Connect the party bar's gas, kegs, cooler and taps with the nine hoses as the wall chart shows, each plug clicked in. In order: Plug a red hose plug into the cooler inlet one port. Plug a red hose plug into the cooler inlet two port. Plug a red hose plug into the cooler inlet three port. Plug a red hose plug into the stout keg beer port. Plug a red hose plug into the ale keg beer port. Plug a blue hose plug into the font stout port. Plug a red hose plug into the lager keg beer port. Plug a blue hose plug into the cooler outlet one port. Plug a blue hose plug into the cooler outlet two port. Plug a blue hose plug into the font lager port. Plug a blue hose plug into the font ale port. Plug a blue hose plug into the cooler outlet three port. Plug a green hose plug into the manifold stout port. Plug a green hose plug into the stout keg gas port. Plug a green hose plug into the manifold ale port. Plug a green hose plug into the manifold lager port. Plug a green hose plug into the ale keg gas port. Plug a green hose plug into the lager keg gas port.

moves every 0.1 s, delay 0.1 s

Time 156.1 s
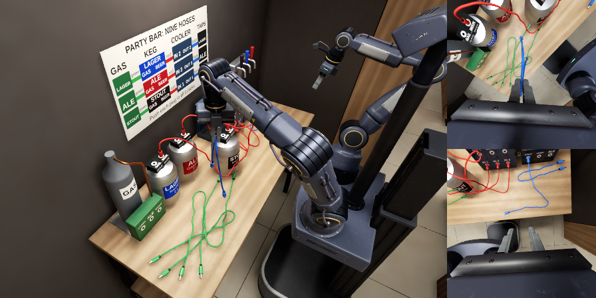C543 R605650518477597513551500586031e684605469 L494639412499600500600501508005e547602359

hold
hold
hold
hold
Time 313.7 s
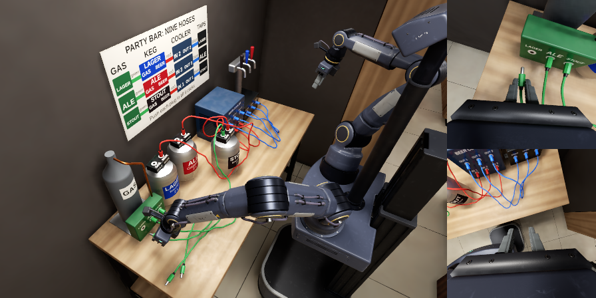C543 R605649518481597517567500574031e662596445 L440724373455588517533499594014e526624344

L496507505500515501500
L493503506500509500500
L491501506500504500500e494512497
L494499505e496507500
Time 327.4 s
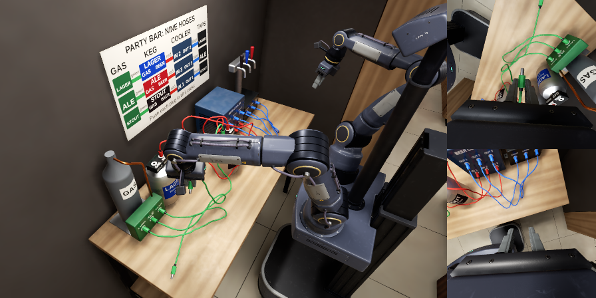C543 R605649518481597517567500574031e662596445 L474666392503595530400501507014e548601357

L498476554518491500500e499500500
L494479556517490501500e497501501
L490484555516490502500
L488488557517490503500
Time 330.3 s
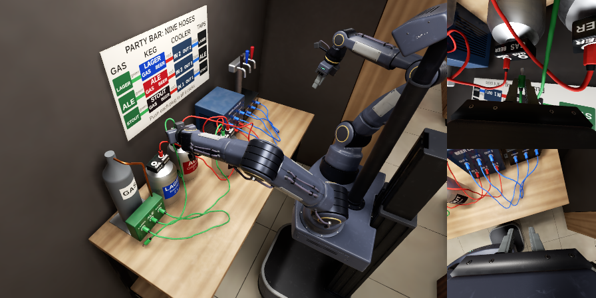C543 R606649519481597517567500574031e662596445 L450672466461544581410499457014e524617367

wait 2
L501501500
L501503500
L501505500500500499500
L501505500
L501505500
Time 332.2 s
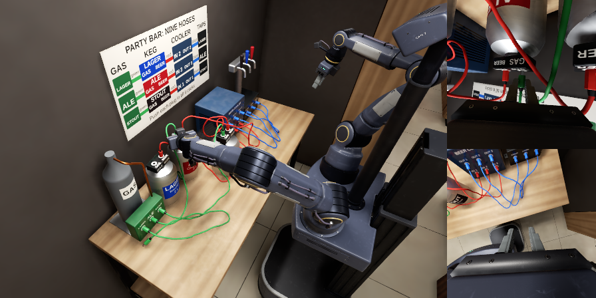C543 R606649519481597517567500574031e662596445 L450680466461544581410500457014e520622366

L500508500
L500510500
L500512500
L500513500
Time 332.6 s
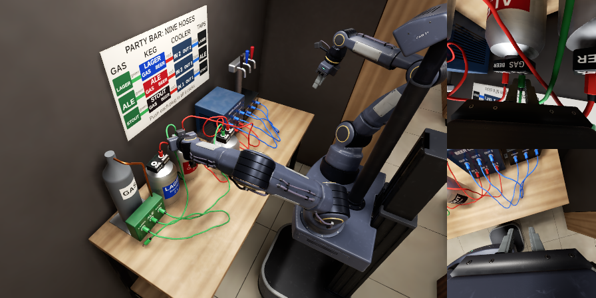C543 R606649518481597517567500574031e662596445 L450681466461543581410500457014e519624365

hold
hold
L500505500
L500501500
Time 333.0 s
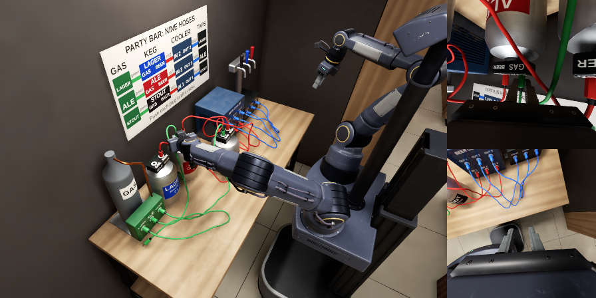C543 R606649518481597517567500574031e662596445 L450682466461543581410500457014e518625364

L500498500
L500497501
hold
L500497500
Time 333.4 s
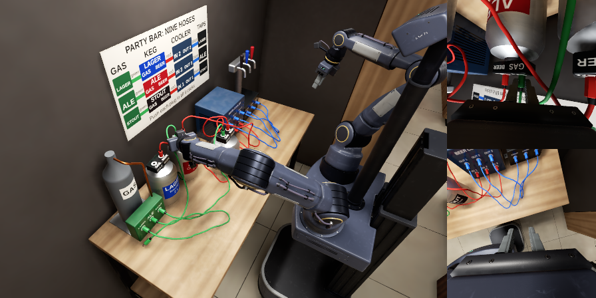C543 R605649519481597517567500574031e662596445 L450682466462545581410500457014e519623366

hold
hold
L501499500500500500500
hold
hold
hold
L501499500500500500517
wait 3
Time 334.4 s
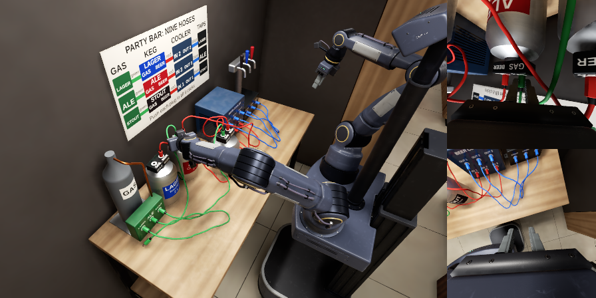C543 R606649519481597517567500574031e662596445 L450682466462545581410501457014e519623366

hold
hold
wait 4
L502499499
hold
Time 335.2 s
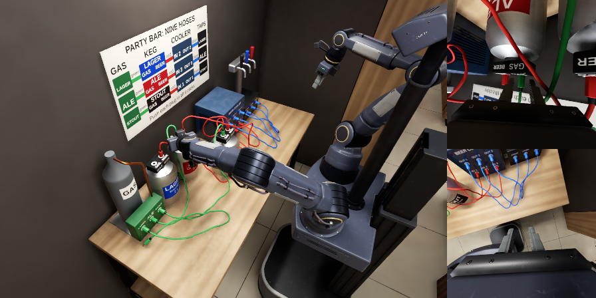C543 R606649519481597517567500574031e662596445 L450682467462545581410501457031e520623366

L501499499
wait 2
L504494492
L508488483
L512483475
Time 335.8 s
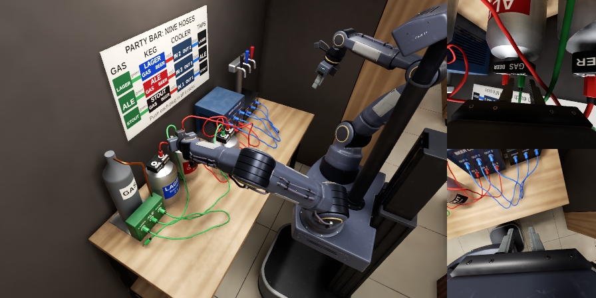C543 R605649519481597517567500574031e662596445 L450682465462545581410501457031e520622365

L514482471
L515479465498500500500
L515476458496500500500
L514474453495501500500
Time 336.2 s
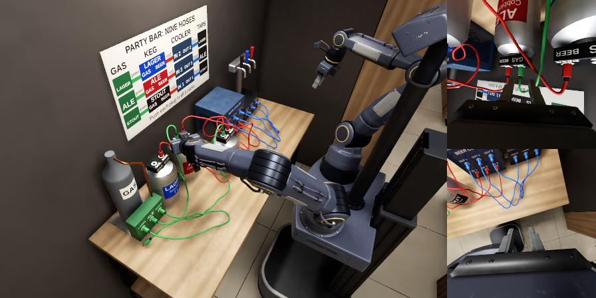C543 R605649518481597517567500574031e662596445 L456673451462547580410500457031e534611355

L510475451494502501500
L503479448493504503500
L496485446493506506500
L488498446492507508500
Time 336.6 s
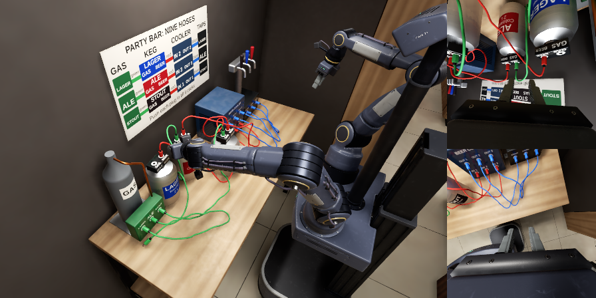C543 R606649519481597517567500574031e662596445 L459664432463552577409495459031e544605351

L482511450491508510500
L479524454490508511500
L480532458490508511500
L481537462490507511500e481520485
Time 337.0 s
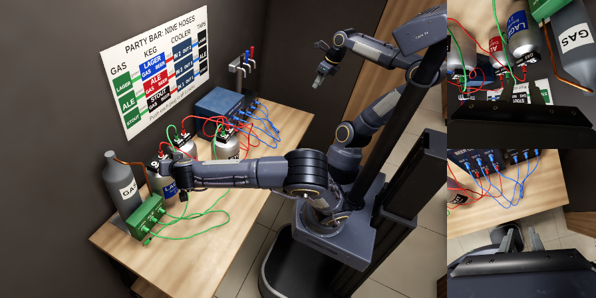C543 R606649518481597517567500574031e662596445 L453668411463556574407477471031e544607346

L483540464490507511500
L485542465489507511500
L486542466489507511500
L488543466489508512500
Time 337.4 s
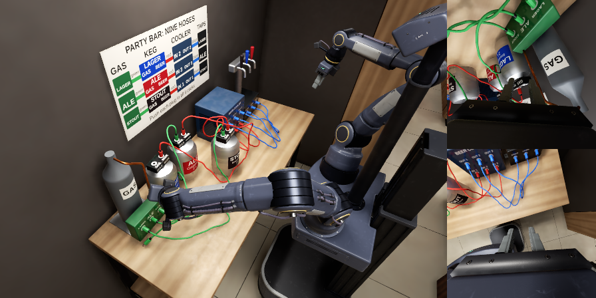C543 R605649518481597517567500574031e662596445 L445685395462561569410459487031e537616340

L489543465489509513500
L491543465489509513500
L491543465489509513500
L493541469490509512500
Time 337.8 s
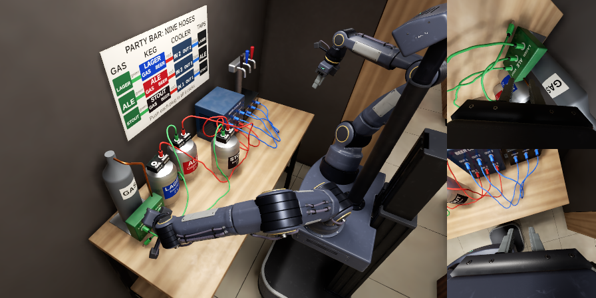C543 R605649518481597517567500574031e662596445 L439706378459565564420441509031e529629332

L493541472490510512500
L493537480492510510500
L492531491495510507500
L492523503
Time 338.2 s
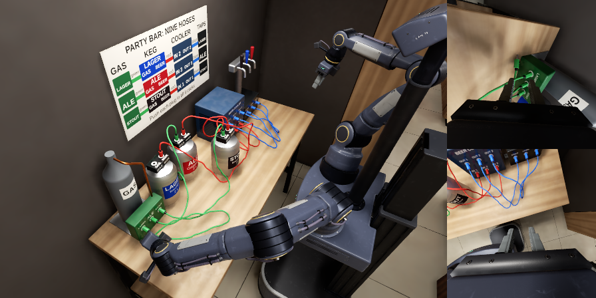C543 R605649518481597517567500574031e662596445 L436722368457566561432432526031e526640327

L494515510499502501500
L497506508
hold
L501498500500500500500
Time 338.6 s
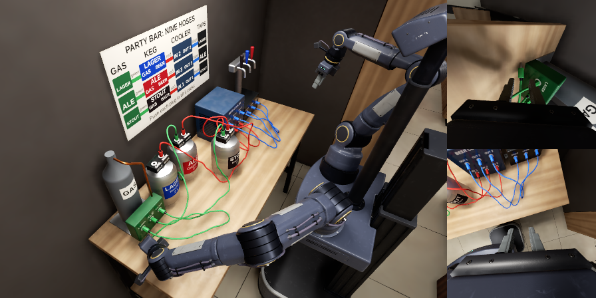C543 R605649518481597517567500574031e662596445 L433729370459566563435430531031e522647328

hold
hold
L501499501
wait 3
L500502502501501497500
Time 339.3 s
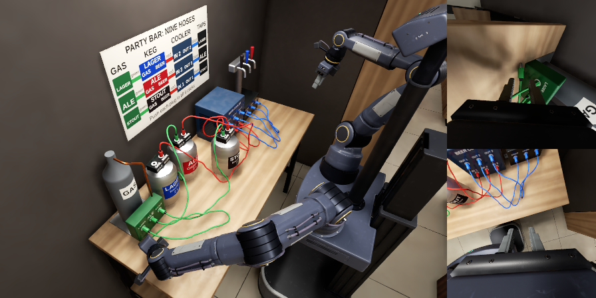C543 R605649518481597517567500574031e662596445 L433729370459566563435430531031e522647328

L498504504502502495500
L498505504501502496500
L498503503
L499503504
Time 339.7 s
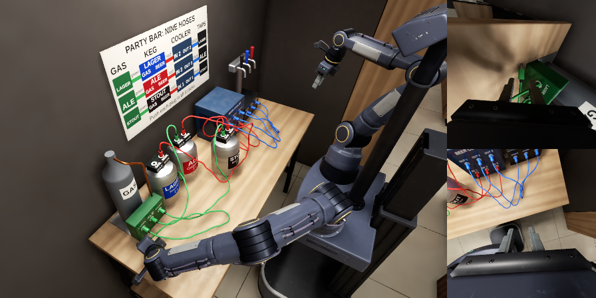C543 R605649518481597517567500574031e662596445 L432731371464567565433433532031e519650330

L499503504500500500500
L499503504
L499503504
L499503504
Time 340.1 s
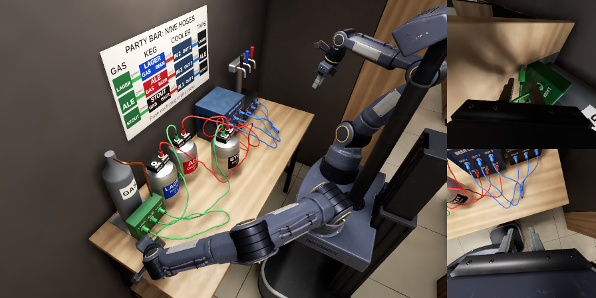C543 R605649518481597517567500574031e662596445 L431733373464567565432434532031e518652331

L499503505
L499503505
L499503504
L499502504
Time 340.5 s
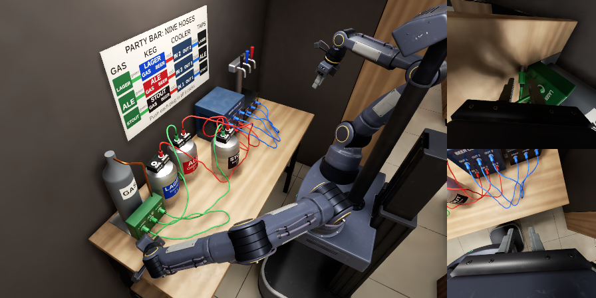C543 R605649518481597517567500574031e662596445 L430735375464567565432434532031e517653332

L499502504
L500501503
hold
hold
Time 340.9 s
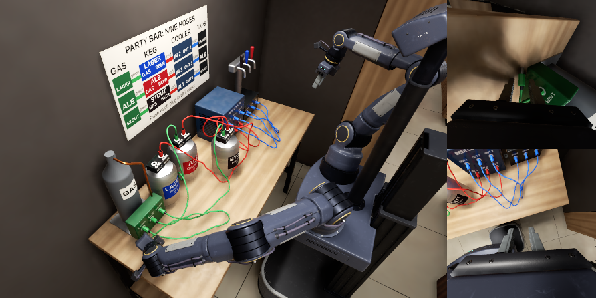C543 R605649518481597517567500574031e662596445 L429736376464567565432434532031e516654333

L501498500500500500469
hold
L501499500
hold
hold
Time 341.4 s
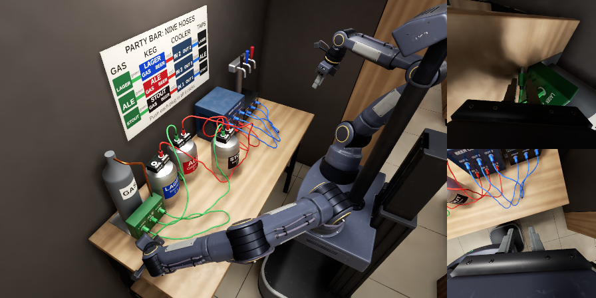C543 R605649518481597517567500574031e662596445 L429736376464568565432434532015e516654333

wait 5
L501498501
hold
hold
hold
L505492494
L508485487
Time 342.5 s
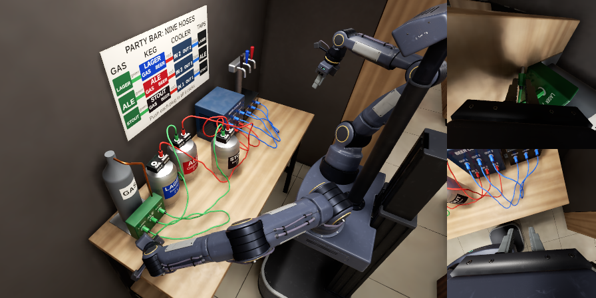C543 R605649518481597517567500574031e662596445 L429735375464568565432434532014e516653333

L511478481500499498500
L513473479501498495500
L515464477503496492500
L515456477504495490500
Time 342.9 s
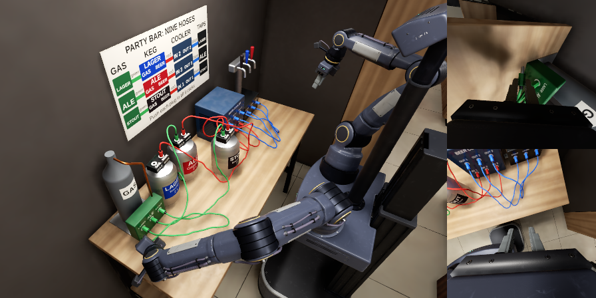C543 R605649518481597517567500574031e662596445 L434724366466569564427438528014e522644330

L514452481505493489500e515474498
L512450485505492488500e516475500
L512448490505492489500
L512446494506491489500
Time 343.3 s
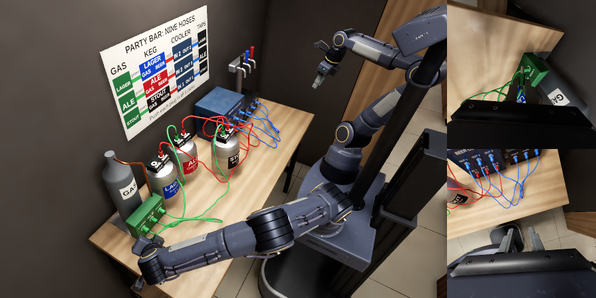C543 R605649518481597517567500574031e662596445 L439706360470569565416448517014e527635329

L511447500507490490500
L510447506507489490500
L510448513507488490500
L509450519508487490500
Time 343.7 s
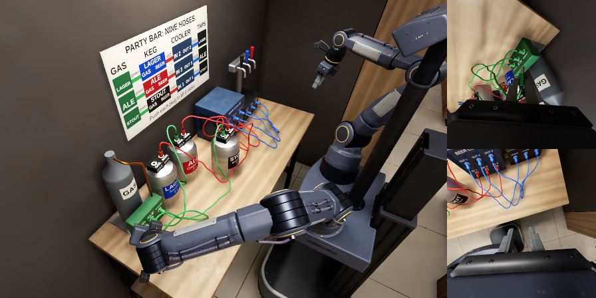C543 R605649518481597517567500574031e662596445 L443681361470567567407462496014e536621334

L507453527509487490500
L504458533509487491500
L502465540510487492500
L500470545510486493500
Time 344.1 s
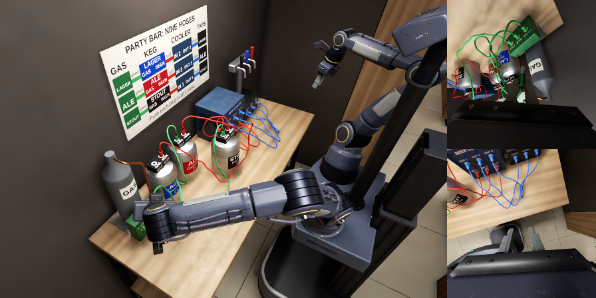C543 R605649518481597517567500574031e662596445 L445664375465563570406477473014e542612340

L497476548510486495500
L494482549510487496500
L492489552510487497500
L491494553509487498500
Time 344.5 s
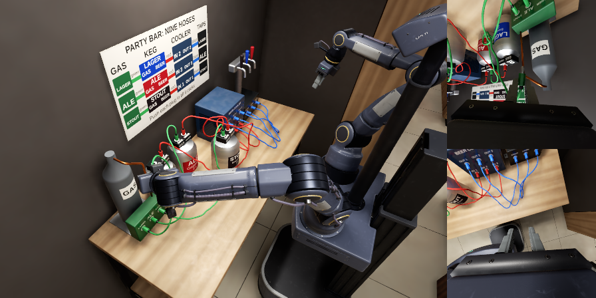C543 R606649518481597517567500574031e662596445 L443657393457556570411488455014e544608344

L489499553508488499500
L488505550507488500500
L486511549506488500500
L486515545505488500500
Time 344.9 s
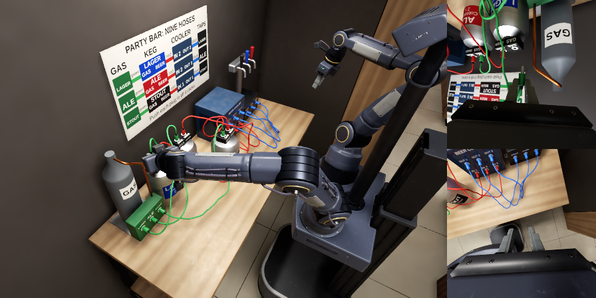C543 R605649518481597517567500574031e662596445 L438658415445550567421496439014e542607350

L488522539503490500500
L490526530502493499500
L494524516
L498519505
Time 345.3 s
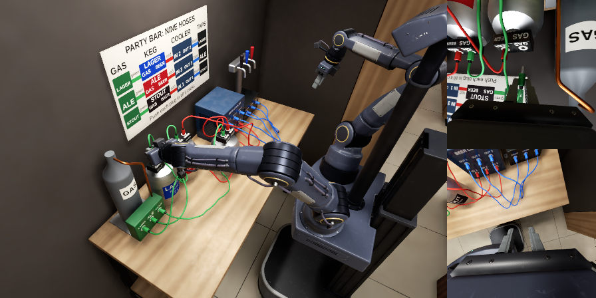C543 R605649519481597517567500574031e662596445 L432667430438548562429500429014e534611358

L501510500
L502503500500500500500
hold
hold
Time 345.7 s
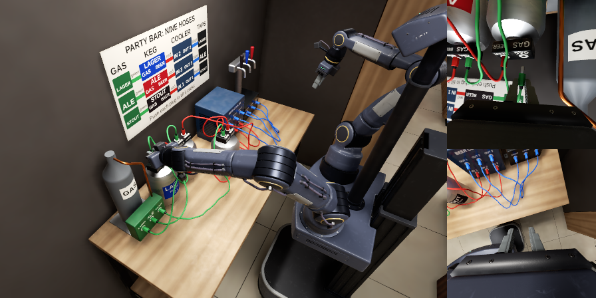C543 R606649518481597517567500574031e662596445 L432671431438548562429500429014e531613358

hold
hold
hold
hold
hold
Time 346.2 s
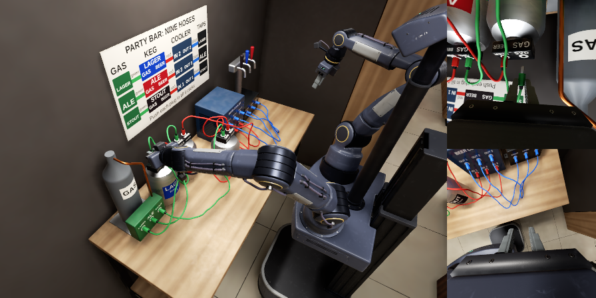C543 R606649518481597517567500574031e662596445 L432671431438548562429500429014e531613358

hold
L501501500
L500504500
L500505500
L501505500
L501505500
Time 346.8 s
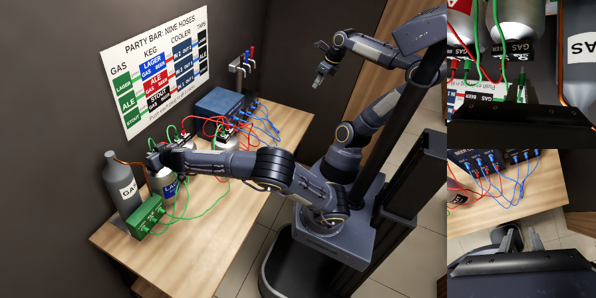C543 R605649519481597517567500574031e662596445 L431673431438548562429500429014e530614357

L501505500
L500505499
L501504500
L501504500
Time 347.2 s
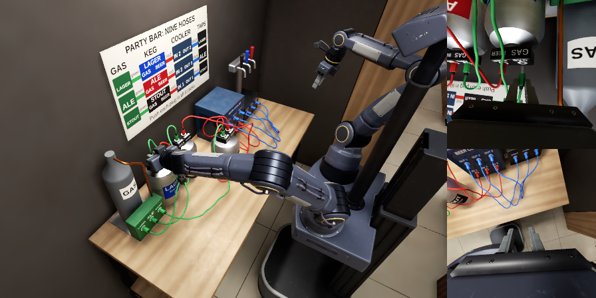C543 R605649518481597517567500574031e662596445 L431676431438548562429500429014e528616356

L501505500
L501506500
L501505500
L501506500
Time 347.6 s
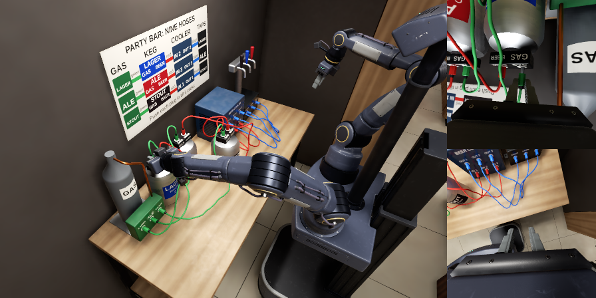C543 R606649518481597517567500574031e662596445 L431678431438547562429500429014e527617355

L500506499
L500508499
L500509500
L500509500
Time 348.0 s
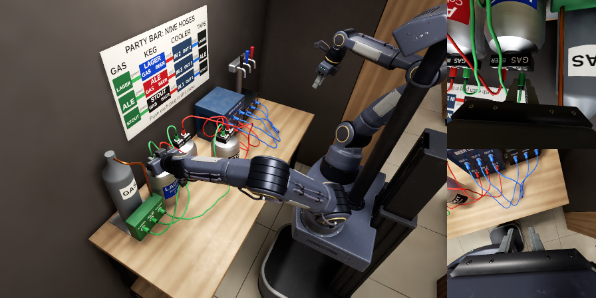C543 R606649518481597517567500574031e662596445 L432680431438547563429500429014e526619354

L500511500
L499513500
L499515500
L499516500
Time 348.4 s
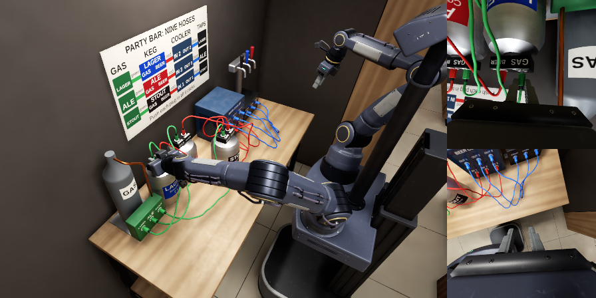C543 R606649518481597517567500574031e662596445 L432680431437546563429500429014e525621352

hold
hold
L499506501
L499500501
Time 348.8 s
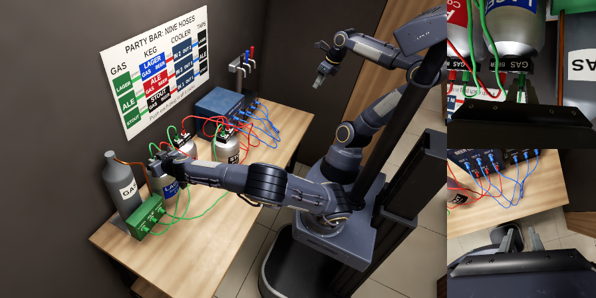C543 R606649518481597517567500574031e662596445 L432681431437546563429500429014e525621352

L499497501
L499496501
hold
hold
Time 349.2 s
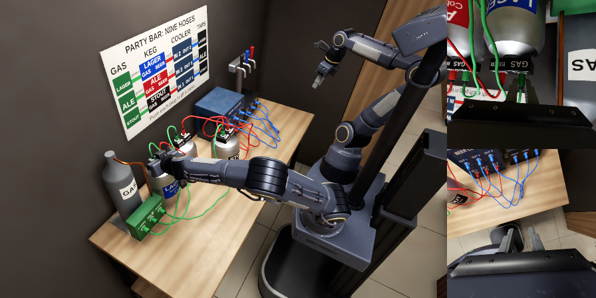C543 R605649518481597517567500574031e662596445 L432681431438548562429501429014e526619355

L501499500500500500500
hold
hold
hold
hold
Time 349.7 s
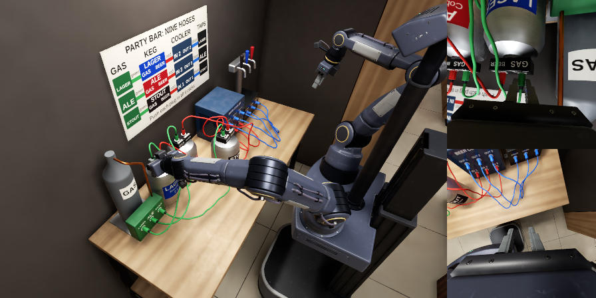C543 R605649518481597517567500574031e662596445 L432681431438548562429501429014e526619355

hold
hold
hold
L501499500500500500517
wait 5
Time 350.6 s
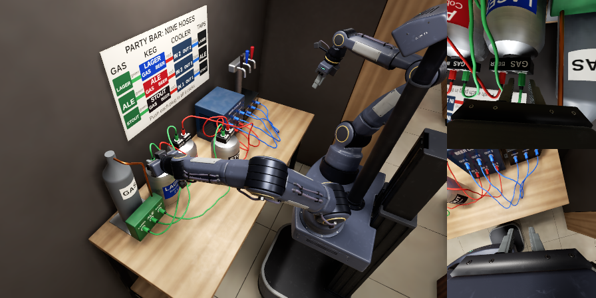C543 R605649518481597517567500574031e662596445 L431681431438548562429501429031e526619355

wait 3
L502498499
L507493494500500501500
L512487488
L517482482
L522481478499500500500
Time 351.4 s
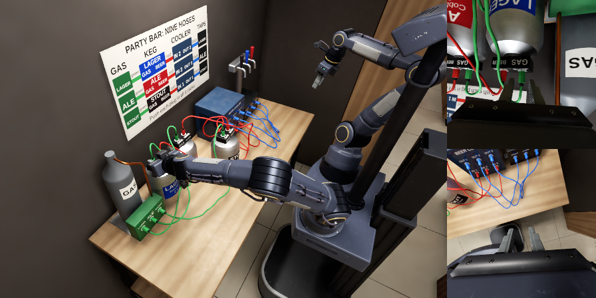C543 R605649518481597517567500574031e662596445 L434679428438548562429500429031e529617352

L527479473496500497500
L531476469494500494500
L533474467493500492500
L534474465492500492500
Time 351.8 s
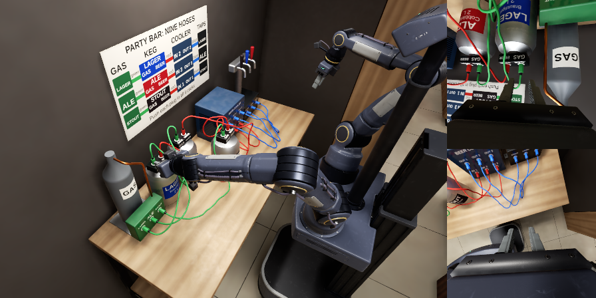C543 R605649518481597517567500574031e662596445 L445670417440553560429500429031e543606351

L533473465492500492500
L532473466492500492500
L530473467492500492500
L527476470493500493500
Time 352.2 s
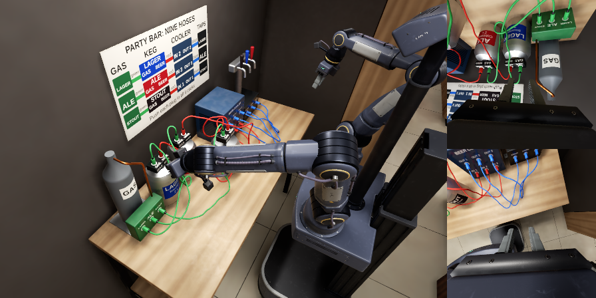C543 R606649518481597517567500574031e662596445 L460657401447567552429500429031e565596351

L521480475494500494500
L514486484496500495500
L507493492
L503497497499500499500
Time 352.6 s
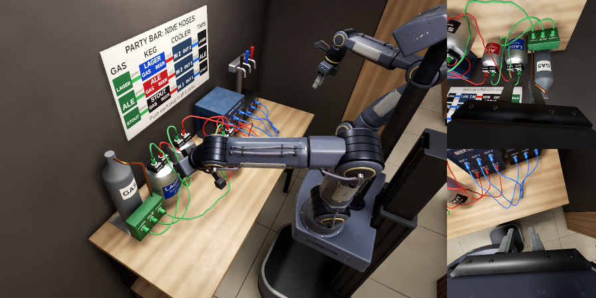C543 R606649518481597517567500574031e662596445 L468650393452574548429500429031e571595351

hold
hold
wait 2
L500500500
hold
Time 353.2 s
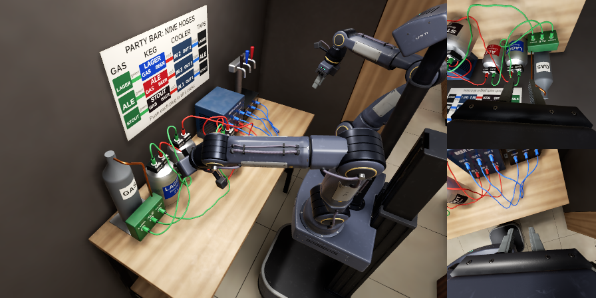C543 R606649518481597517567500574031e662596445 L468650392453575547429500429031e572595350

hold
hold
hold
hold
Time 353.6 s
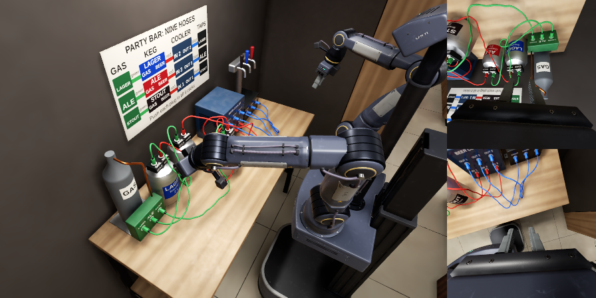C543 R606649518481597517567500574031e662596445 L468650392453575547429500429031e572595350

hold
hold
hold
hold
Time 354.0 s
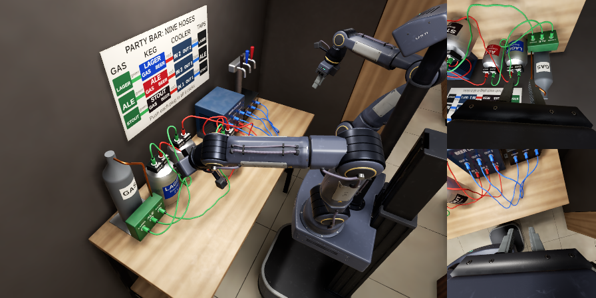C543 R606649518481597517567500574031e662596445 L468650392453575547429500429031e572595350

done
